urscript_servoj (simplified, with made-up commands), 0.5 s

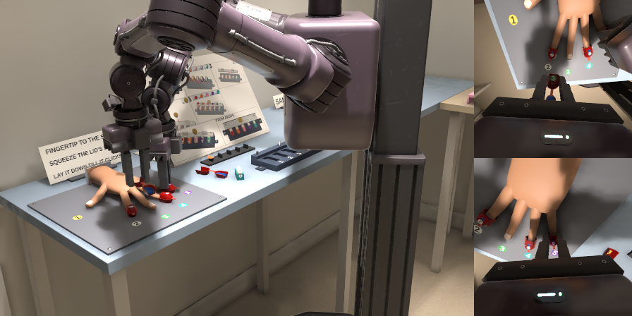R joints 114 1 -117 96 -61 21 3, 422 48 34, 0 0 -100, 4 -100 0, 15. L joints 128 44 -123 116 -74 21 -69, 435 200 106, 0 0 -100, -72 -69 0, 24. Torso joints 621. Base. Camera 93 1110 493, 13 -93 -34, -99 -13 -3
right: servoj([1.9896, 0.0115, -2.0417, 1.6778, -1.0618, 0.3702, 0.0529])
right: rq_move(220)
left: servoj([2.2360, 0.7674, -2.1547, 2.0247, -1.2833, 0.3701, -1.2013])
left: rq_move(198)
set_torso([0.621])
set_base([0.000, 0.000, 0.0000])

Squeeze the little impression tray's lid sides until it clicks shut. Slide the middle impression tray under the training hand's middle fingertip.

right: servoj([1.9935, 0.0048, -2.0414, 1.6807, -1.0680, 0.3634, 0.0593])
right: rq_move(185)
left: servoj([2.2380, 0.7679, -2.1536, 2.0269, -1.2846, 0.3713, -1.2000])
left: rq_move(207)
set_base([0.000, 0.000, -0.0001])
